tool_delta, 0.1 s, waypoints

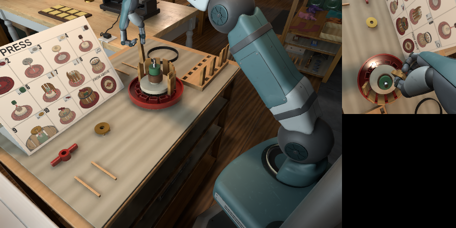R -85 337 723, 64 77 -8, -77 64 4, 5, tips 19 57 116, 23 77 95, 4 78 101. Base. Camera 572, 0 68 73, 100 0 0

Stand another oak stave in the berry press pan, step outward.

R495579553495489492495t501507496i500499500m500499500 B500500500
